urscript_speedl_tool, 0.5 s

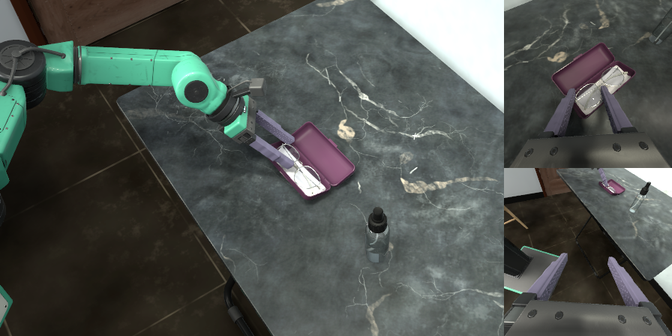R -161 935 256, 4 64 76, 100 -2 -3, 80. L -56 1031 841, 64 77 -8, -5 -6 -100, 50. Camera 1064, -9 78 61, 99 12 0

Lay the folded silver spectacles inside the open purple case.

speedl(in_tool([0.000, 0.000, 0.000, 0.00, 0.00, 0.00]), a=5) # right
rq_move(0) # right
speedl(in_tool([0.000, 0.001, 0.001, 0.00, 0.00, 0.00]), a=5) # left
rq_move(81) # left
